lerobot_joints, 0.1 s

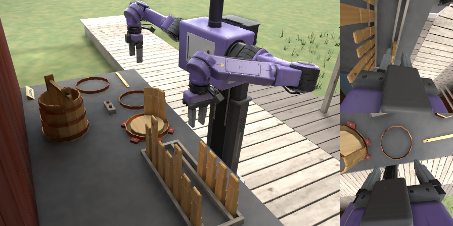R joints 136 77 67 138 -25 -121 111, 330 -250 1053, 0 0 -100, -16 -99 0, 94. L joints 136 78 55 117 -38 -117 -21, 422 347 1025, 0 -1 -100, -99 12 0, 30. Torso joints 730. Base. Camera 1002 1007 1595, -49 -70 -52, -82 57 1
{"right_j1.pos": 136.1, "right_j2.pos": 77.0, "right_j3.pos": 67.4, "right_j4.pos": 137.7, "right_j5.pos": -25.5, "right_j6.pos": -121.0, "right_j7.pos": 110.7, "right_grip.pos": 100, "left_j1.pos": 136.5, "left_j2.pos": 78.4, "left_j3.pos": 55.1, "left_j4.pos": 117.4, "left_j5.pos": -37.7, "left_j6.pos": -117.2, "left_j7.pos": -20.9, "left_grip.pos": 32, "t1.pos": 730.4, "forward.pos": 0.0, "left.pos": 0.0, "turn_left.pos": 0.0}

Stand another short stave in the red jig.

{"right_j1.pos": 136.1, "right_j2.pos": 77.1, "right_j3.pos": 67.4, "right_j4.pos": 137.7, "right_j5.pos": -25.5, "right_j6.pos": -121.0, "right_j7.pos": 110.6, "right_grip.pos": 100, "left_j1.pos": 135.3, "left_j2.pos": 81.4, "left_j3.pos": 54.0, "left_j4.pos": 112.4, "left_j5.pos": -41.0, "left_j6.pos": -118.3, "left_j7.pos": -29.1, "left_grip.pos": 32, "t1.pos": 730.4, "forward.pos": 0.1, "left.pos": 0.0, "turn_left.pos": 0.0}
